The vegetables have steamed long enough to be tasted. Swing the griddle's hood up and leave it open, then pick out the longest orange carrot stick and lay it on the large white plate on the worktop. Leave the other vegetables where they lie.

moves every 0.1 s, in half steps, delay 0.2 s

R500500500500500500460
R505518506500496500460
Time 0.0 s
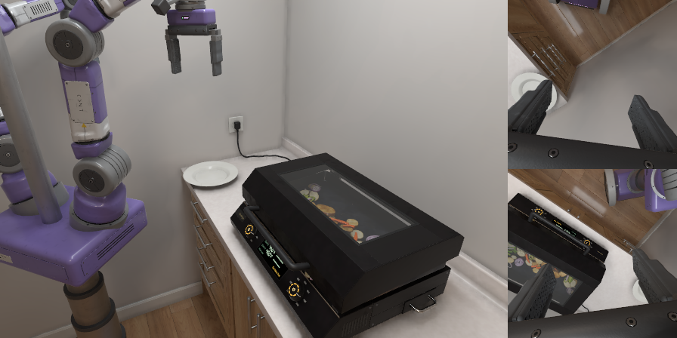C527 R462539448500600500407500536094e398520446 L344557562500600500407500536094e303524504

R515546513501490498460
R524572519501484496500
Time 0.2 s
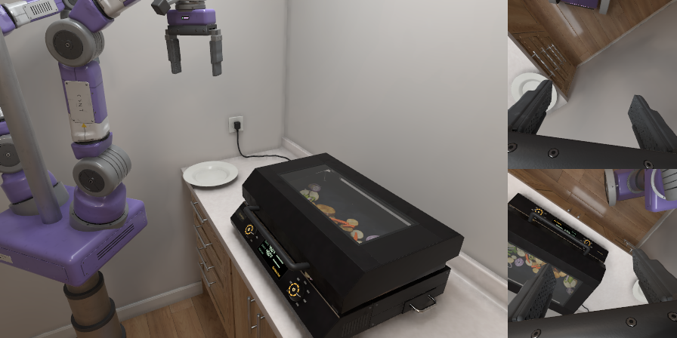C527 R462541448500600500406500534094e398520446 L344557562500600500407500536094e303524504

R529588523499478496460
R532596526499476496465e490500499
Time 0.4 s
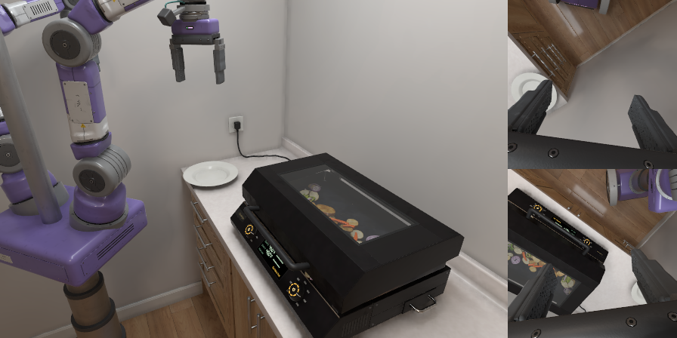C527 R465549450501600500404501529077e396520445 L343557562500600500407500536094e303524504

R532600526501476496500
R532600526502478494500
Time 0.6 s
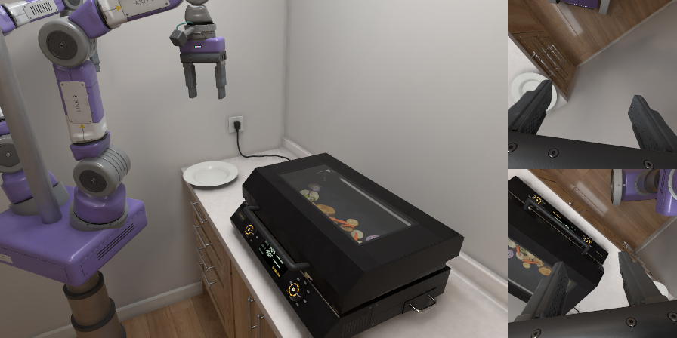C527 R468559453502600500402502520048e395520445 L343557562500600500407500536094e303524504

R532600526500478494500
R532600526500476494500
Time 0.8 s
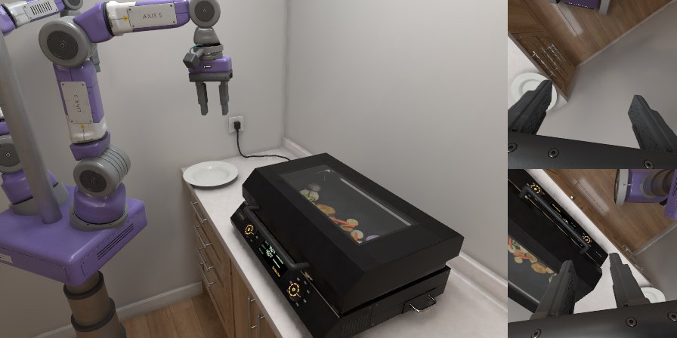C527 R472571456504600501401504511042e396520444 L344557562500600500407500536094e303524504

R532598526501476496500
R532598526501478496500e541504501
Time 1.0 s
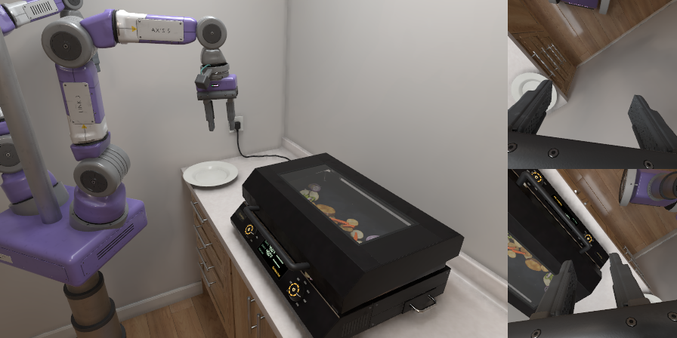C527 R476585459506600501400506500042e399520443 L343557562500600500407500536094e303524504

R534600526500478494500e546506505
R532600528500476494500
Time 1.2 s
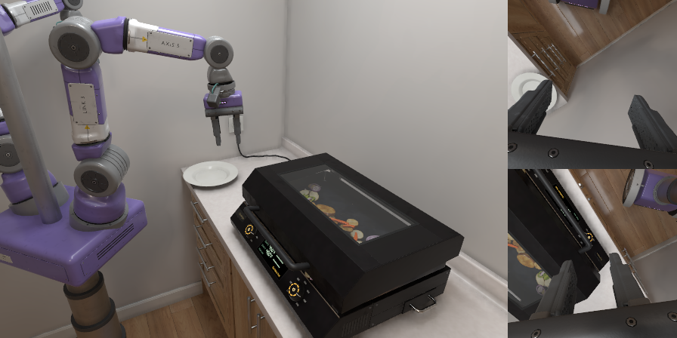C527 R479593461507600502400507493042e403521443 L344557562500600500407500536094e303524504

R530600527502476494500
R529600523502476494500
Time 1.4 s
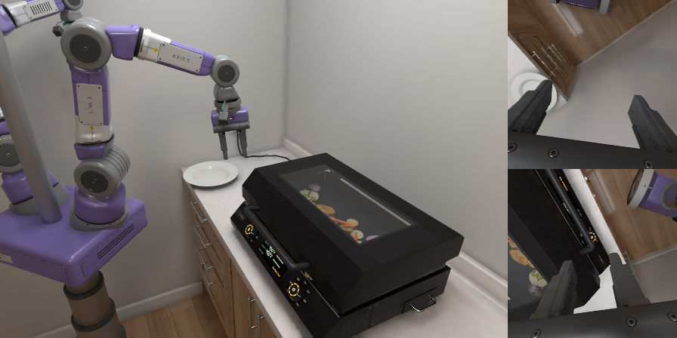C527 R483604464509600502402509484042e409522443 L344557562500600500407500536094e303524504

R526602520499476496500
R520604516499478496500
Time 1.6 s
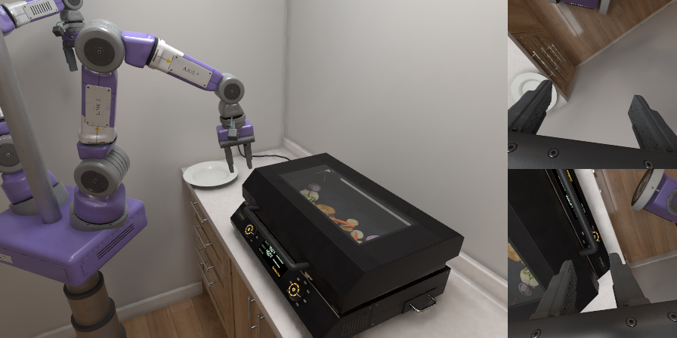C527 R487618467511599504404511473042e417523443 L343557562500600500407500536094e303524504

R512606510501482496500
R509602505501486496500
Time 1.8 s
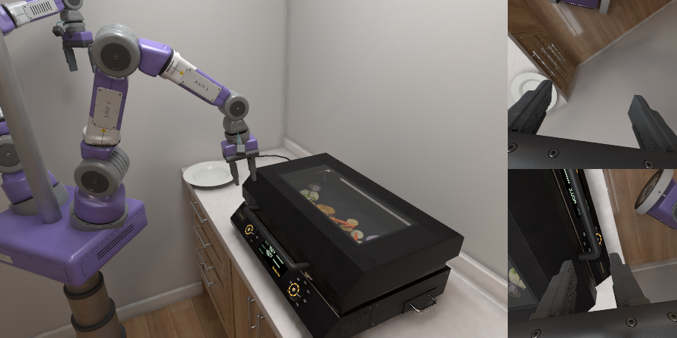C527 R488627469511599504406512467042e425526443 L344557562500600500407500536094e303524504

R510596503501492496500
R507582504501496498500
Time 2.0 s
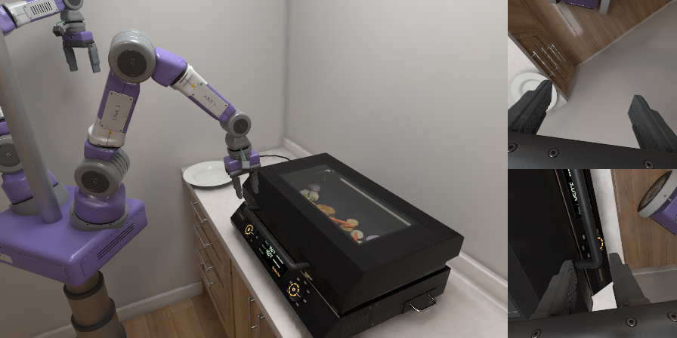C527 R489639469512599505409513461042e432530443 L344557562500600500407500536094e303524504

R507568504
R508554502
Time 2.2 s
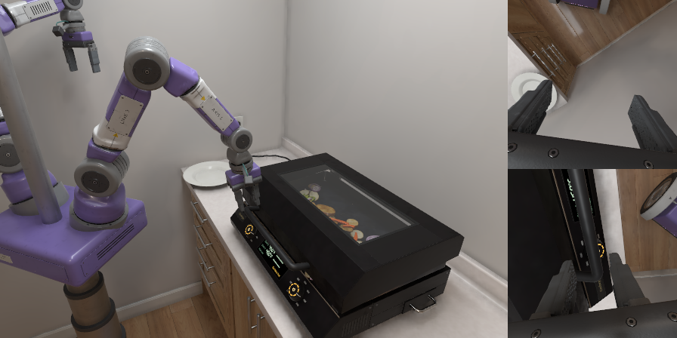C527 R490650470512599506410514460042e439534444 L344557562500600500407500536094e303524504

R506538502
R504522501
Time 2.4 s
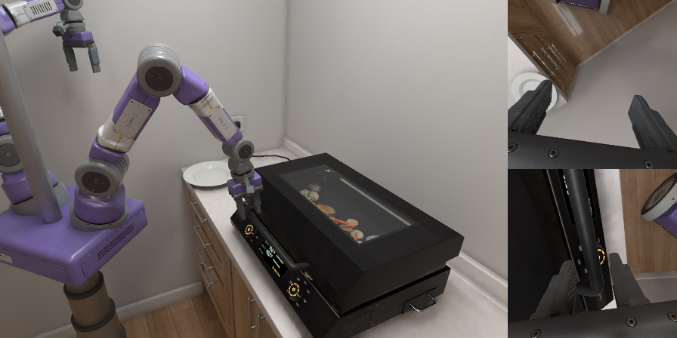C527 R491656470513599506409514460042e444537445 L344557562500600500407500536094e303524504

hold
hold
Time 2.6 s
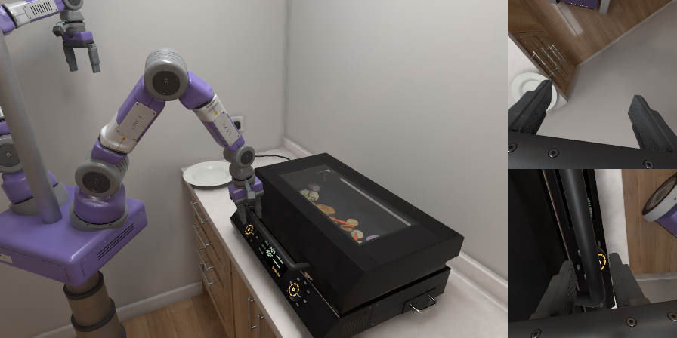C527 R491658470513599506410514460042e446539445 L344557562500600500407500536094e303524504

R498500499500500500494
hold
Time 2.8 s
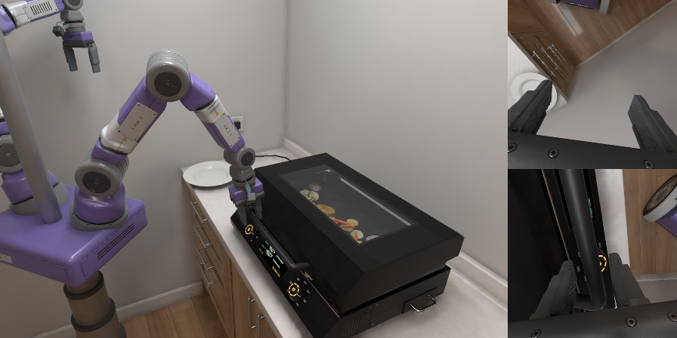C527 R491658470513599506410514460042e446539445 L344557562500600500407500536094e303524504

R500500500
R500500500500500500494
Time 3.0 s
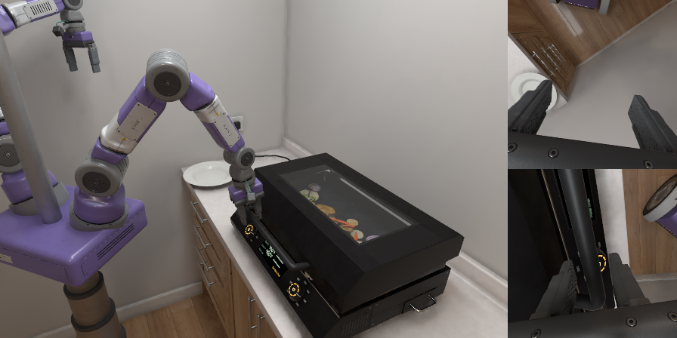C527 R491658470513599506410514460036e446539445 L344557562500600500407500536094e303524504

hold
R500500500500500500494
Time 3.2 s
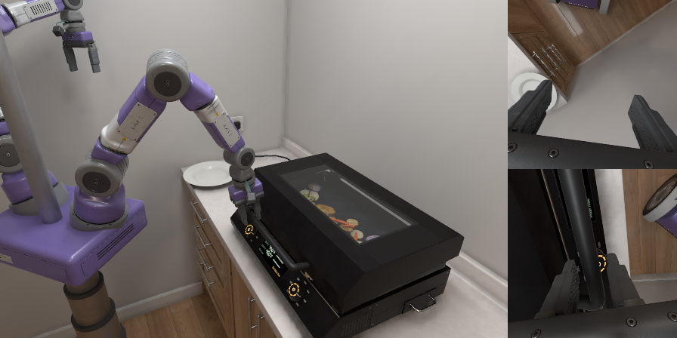C527 R491658470513599506410514460030e446539445 L344557562500600500407500536094e303524504

hold
R500500500500500500494
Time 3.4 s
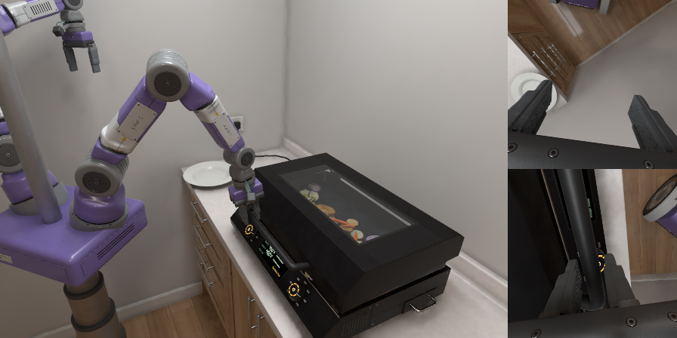C527 R491658470513599506410514460024e446539445 L344557562500600500407500536094e303524504

hold
R502498501500500500494
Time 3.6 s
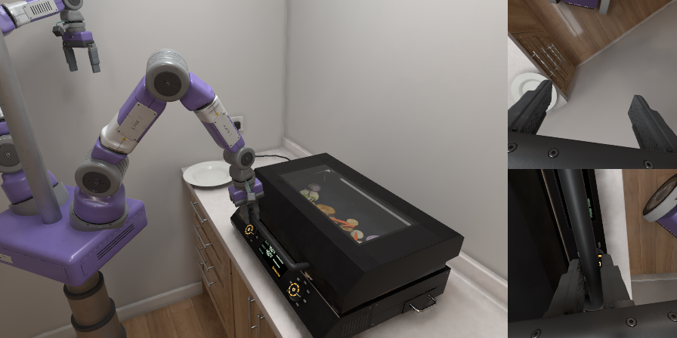C527 R491658470513599506410514460018e446539445 L344557562500600500407500536094e303524504

hold
R502498501
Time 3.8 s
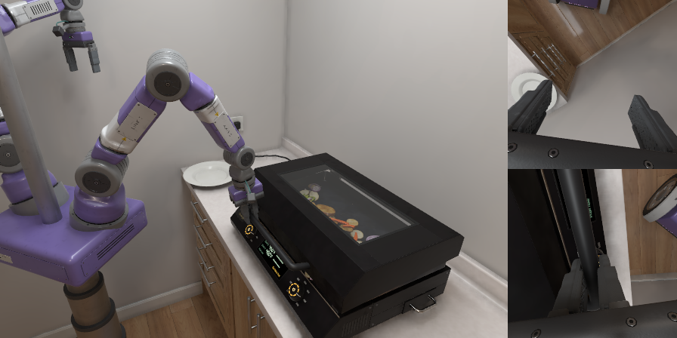C527 R491658470513599506410514460018e446539445 L344557562500600500407500536094e303524504

hold
R502484501501500496500
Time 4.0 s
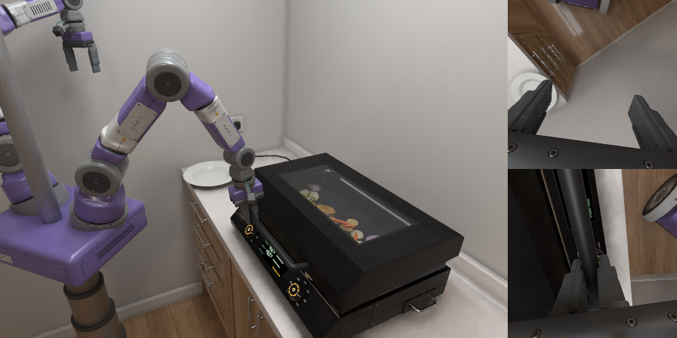C527 R491658470513599506410514460018e446539445 L343557562500600500407500536094e303524504

R504462501505500491500
R508432502506500485500
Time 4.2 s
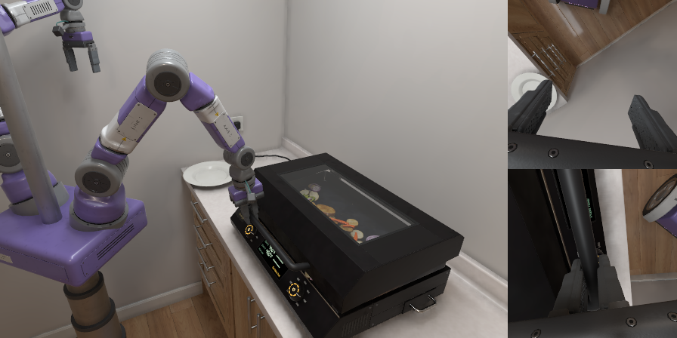C527 R491658470513599506410515460018e445538445 L344557562500600500407500536094e303524504

R513408506508500479500
R521394508511500476500
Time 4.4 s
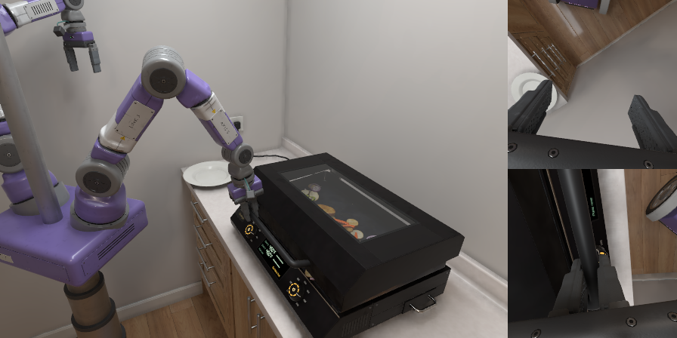C527 R492652471518598508410519460018e440535444 L344557562500600500407500536094e303524504

R526382512512502474500
R533380514510502474500
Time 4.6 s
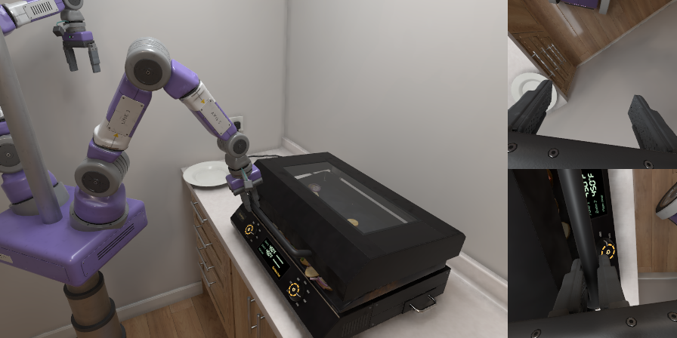C527 R493641471525596512412528461018e432530443 L344557562500600500407500536094e303524504

R539386515509502476500
R544390519509502476500
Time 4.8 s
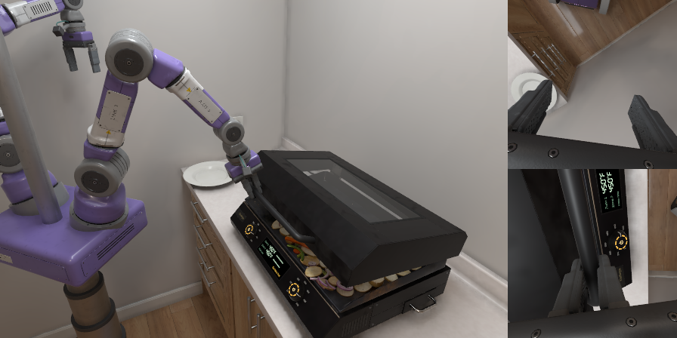C527 R496629473533593516415537462018e423526443 L344557562500600500407500536094e303524504

R552392521509502476500
R557396525512502474500e476492504
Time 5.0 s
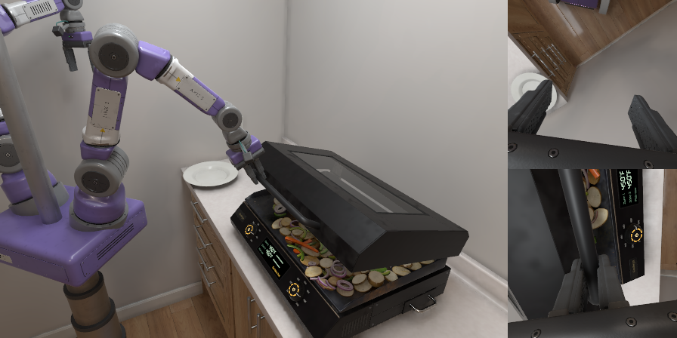C527 R501615475542589519419546464018e418524442 L343557562500600500407500536094e303524504

R563400526511500476500e488496505
R570406531511502476500e501502504
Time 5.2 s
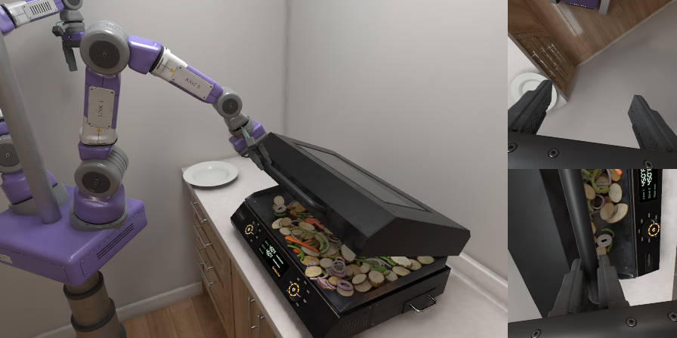C527 R506604477548585522423553466018e415523442 L343557562500600500407500536094e303524504

R576410532509502476500
R580414533510502478500
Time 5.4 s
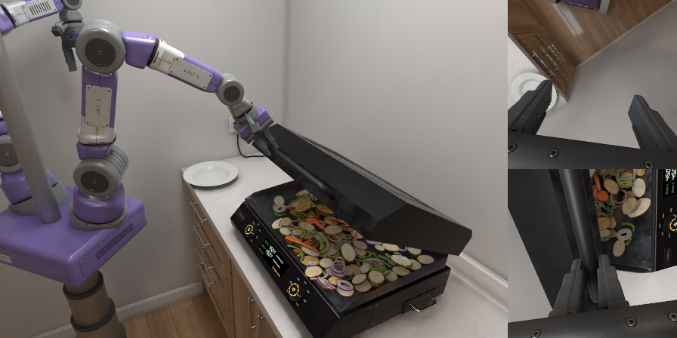C527 R511597479553581524426558467018e414523443 L343557562500600500407500535094e303524504

R582418534510500478500
R585424537510500478500
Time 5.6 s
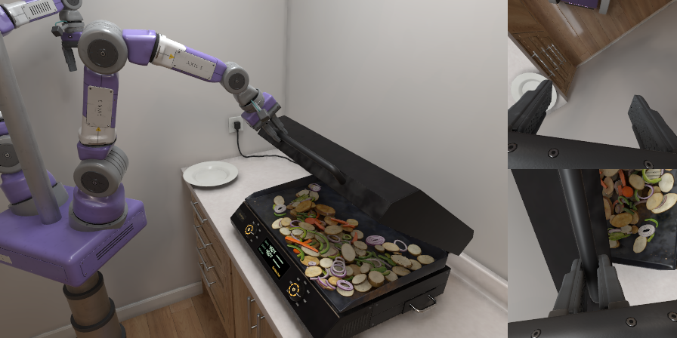C527 R518587483559577526430564469018e416523443 L343557562500600500407500536094e303524504

R587428538511502476500
R589432538511502476500
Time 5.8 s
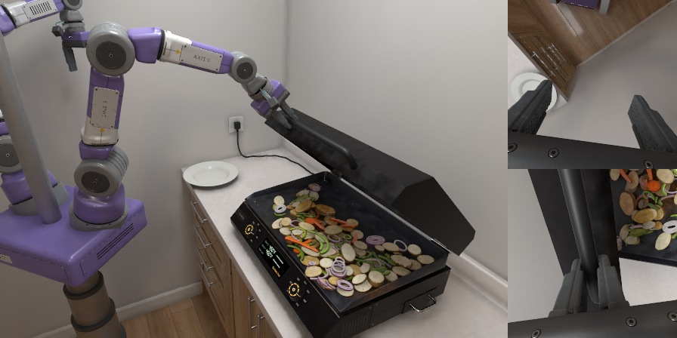C527 R529577487565570529436572472018e421525443 L343557562500600500407500536094e303524504

R591436539511500476500
R593442539512500474500
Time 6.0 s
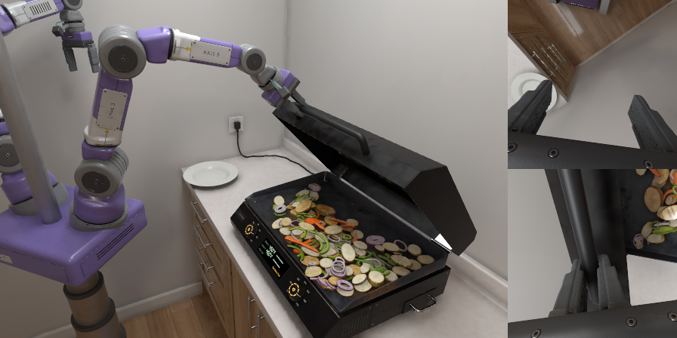C527 R536571491570565531441576474018e426527444 L343557562500600500407500536094e303524504

R595446540513500470500
R595452540515500469500
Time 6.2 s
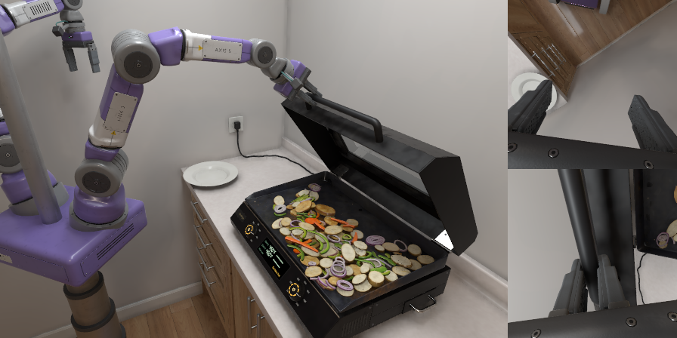C527 R546565495575557533448582477018e433530445 L343557562500600500407500536094e303524504

R595456540516500467500
R591464539516502465500
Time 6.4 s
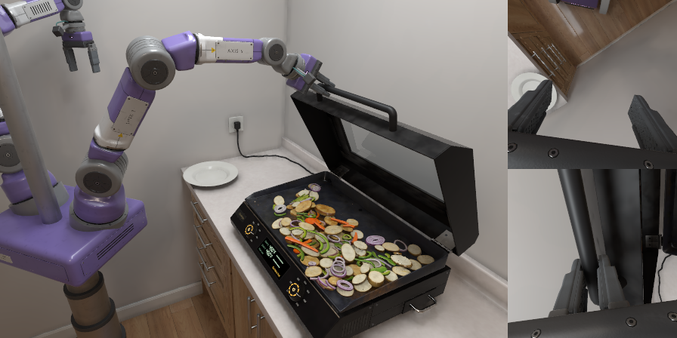C527 R556560499581547536457588481018e441535448 L343557562500600500407500536094e303524504

R586470535516502465500
R577476530516500467500
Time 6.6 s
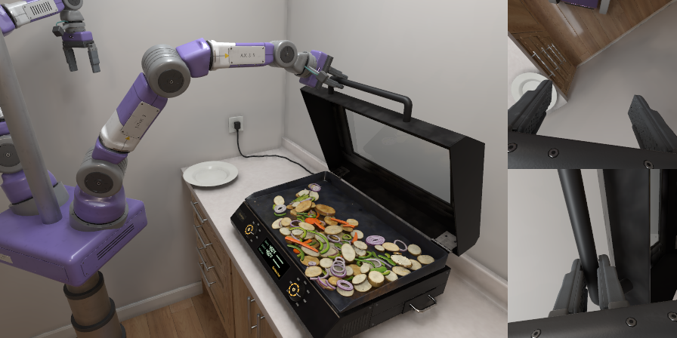C527 R569555505587531539472595487018e448540451 L344557562500600500407500536094e303524504

R569480528515500469500
R560484523512500472500
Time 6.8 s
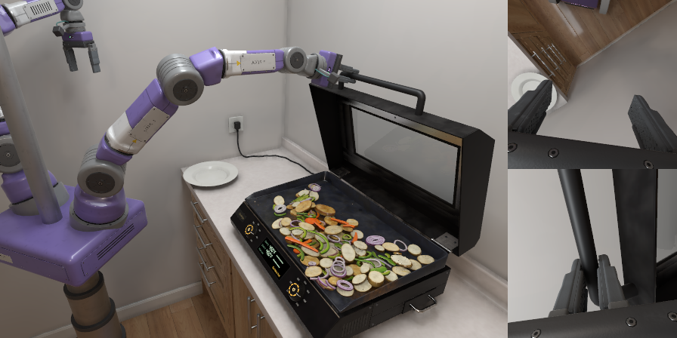C527 R575553508589521540481598491018e454547455 L344557562500600500407500536094e303524504

R550490521511500476500
R539488515510500480500
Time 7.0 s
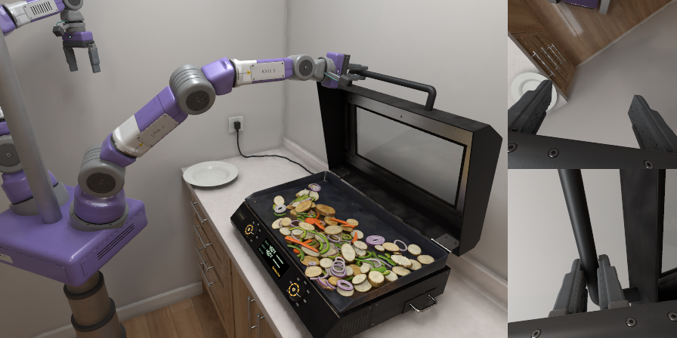C527 R582552511591510541491600496018e460554459 L344557562500600500407500536094e303524504

R530490511507500483500
R520492504505502489500
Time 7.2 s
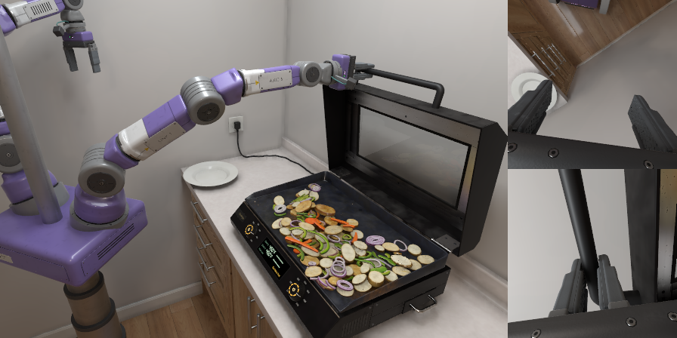C527 R587551513591502541498600499018e464562462 L344557562500600500407500536094e303524504

hold
hold
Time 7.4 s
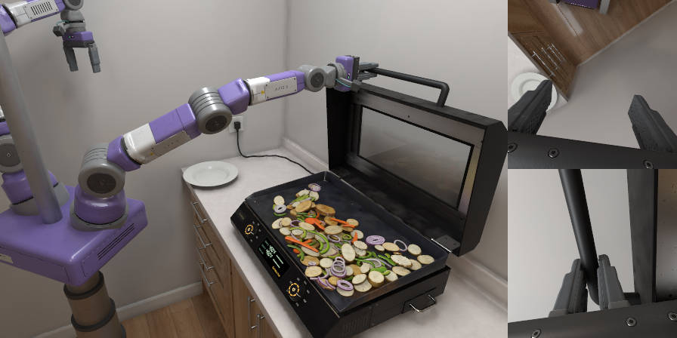C527 R589551514591497541502600501018e466568465 L344557562500600500407500536094e303524504

hold
R500494494501500498518
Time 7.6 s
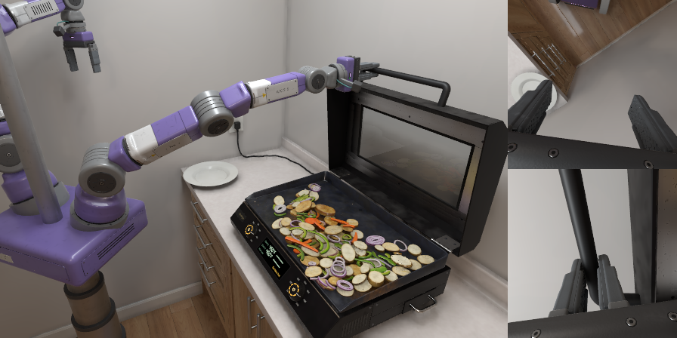C527 R589551514591497541503600501018e467568465 L344557562500600500407500536094e303524504

R500498494
hold
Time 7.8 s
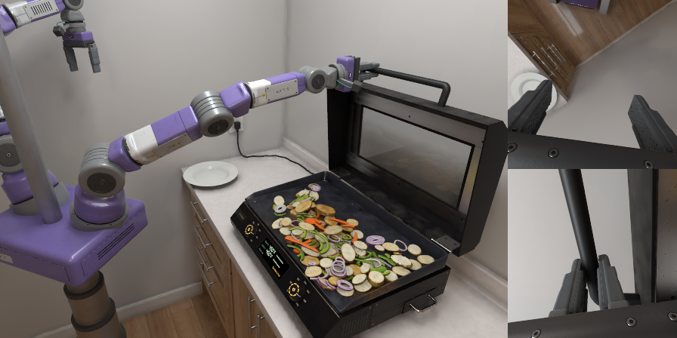C527 R589551514591497541503600501018e467569465 L344557562500600500407500536094e303524504

hold
R498502501
